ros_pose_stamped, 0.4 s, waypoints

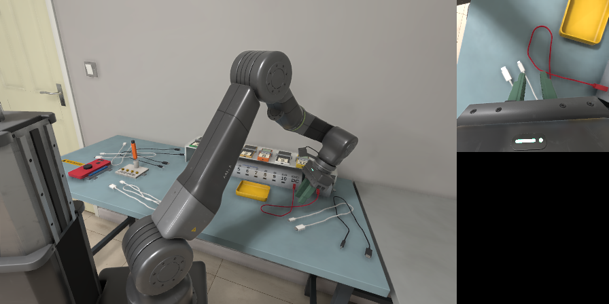R 498 230 78, -39 5 -92, 10 99 1, 26. Base. Camera 144 -355 505, 15 91 -40, 99 -14 5
pose: {position: {x: 0.4979, y: 0.2305, z: 0.0783}, orientation: {x: -0.050, y: -0.978, z: -0.014, w: 0.200}}
gripper: {position: 0.0256}
base: {forward: 0.0000, left: 0.0000, turn_left: 0.000}

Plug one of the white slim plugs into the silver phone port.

pose: {position: {x: 0.4896, y: 0.2090, z: 0.0707}, orientation: {x: 0.114, y: -0.973, z: 0.022, w: 0.199}}
base: {forward: 0.0000, left: 0.0001, turn_left: 0.000}
